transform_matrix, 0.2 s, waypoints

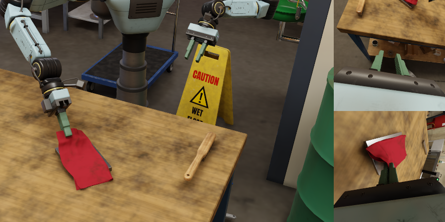R 618 -452 64, 72 10 -69, 68 11 72, 3. L 390 74 149, 46 -58 -67, -77 -64 2, 33. Camera 1809 -737 885, -76 39 -51, 41 91 8
right matrix: -0.151 0.681 0.716 0.618 0.988 0.110 0.104 -0.452 -0.008 0.724 -0.690 0.064; gripper: 0.003
left matrix: 0.435 -0.772 0.463 0.390 -0.511 -0.636 -0.579 0.074 0.741 0.015 -0.671 0.149; gripper: 0.033

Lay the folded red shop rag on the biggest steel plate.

right matrix: -0.152 0.687 0.711 0.610 0.988 0.107 0.107 -0.453 -0.002 0.719 -0.695 0.054; gripper: 0.000
left matrix: 0.435 -0.772 0.464 0.390 -0.511 -0.636 -0.579 0.074 0.741 0.015 -0.671 0.149
